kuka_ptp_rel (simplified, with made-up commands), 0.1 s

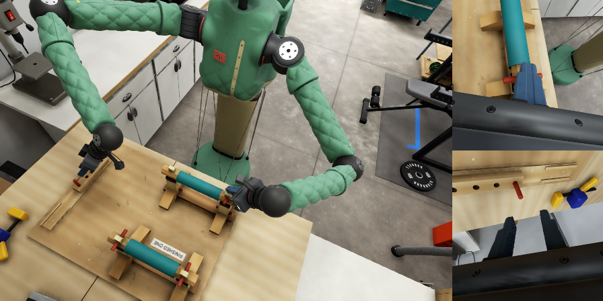R joints 111 37 -120 104 -112 88 -40, 853 -253 188, 36 -49 -79, 92 35 20, 36. L joints 54 51 -37 104 -67 96 -58, 718 261 243, -22 -66 -72, -95 32 0, 0. Torso joints 863. Base. Camera 1084 326 1018, -54 -15 -83, -41 91 10

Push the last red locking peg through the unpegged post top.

R: PTP_REL {A1 -0.35, A2 -0.12, A3 -1.53, A4 -0.46, A5 -1.84, A6 -0.45, A7 -3.14}
